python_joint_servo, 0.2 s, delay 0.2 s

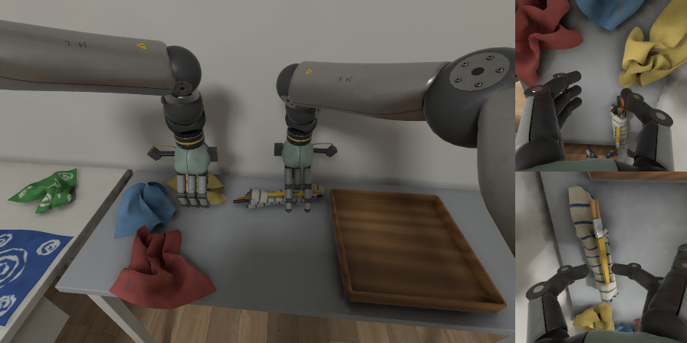R joints 111 -1 -129 59 -66 37 -34, 654 -45 69, 0 0 -100, -100 -9 0, 30, tips 0 -26 129, 23 103 129, 0 21 130, -23 103 129. L joints 123 27 -126 96 -68 26 -24, 566 188 107, 0 0 -100, 100 2 0, 60, tips 0 40 145, 23 -37 147, 0 -38 146, -23 -38 147. Torso joints 617. Base. Camera 140 8 552, 75 7 -66, 9 -100 0
right.servo_j([1.936, -0.023, -2.243, 1.032, -1.148, 0.649, -0.591])
right.gripper.move(0.030)
right.move_thumb(0.000, -0.026, 0.129)
right.move_index(0.023, 0.103, 0.129)
right.move_middle(0.000, 0.021, 0.130)
right.move_ring(-0.023, 0.103, 0.129)
left.servo_j([2.145, 0.477, -2.191, 1.669, -1.193, 0.462, -0.426])
left.gripper.move(0.060)
left.move_thumb(0.000, 0.040, 0.145)
left.move_index(0.023, -0.037, 0.147)
left.move_middle(0.000, -0.038, 0.146)
left.move_ring(-0.023, -0.038, 0.147)
torso.move(0.617)
base.move(0.000, 0.000, 0.000)

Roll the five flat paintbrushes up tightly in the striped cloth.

right.servo_j([1.940, -0.011, -2.252, 1.041, -1.144, 0.654, -0.619])
right.move_thumb(0.000, -0.024, 0.129)
right.move_middle(0.000, 0.023, 0.131)
left.move_index(0.023, -0.038, 0.147)
